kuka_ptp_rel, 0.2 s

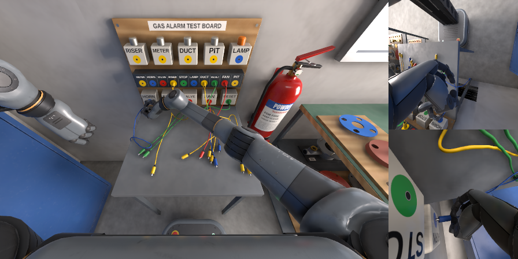R joints 66 0 -54 31 -64 43 -33, 665 265 836, 54 84 0, -51 33 -80, 0, tips 16 38 108, 24 52 109, 6 44 69, -13 41 61. L joints 76 127 -77 125 -65 68 55, 407 372 954, 62 30 -72, 44 63 64, 6, tips 17 -30 107, 25 -63 109, 6 -44 75, -13 -40 67. Torso joints 531. Base. Head 0 50. Camera 127 0 1282, 65 0 -76, 0 -100 0

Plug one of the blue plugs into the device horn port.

R: PTP_REL {A1 -0.64, A2 2.21, A3 -1.50, A4 3.75, A5 -2.18, A6 -2.04, A7 2.29}
L: GRIP(6.8)
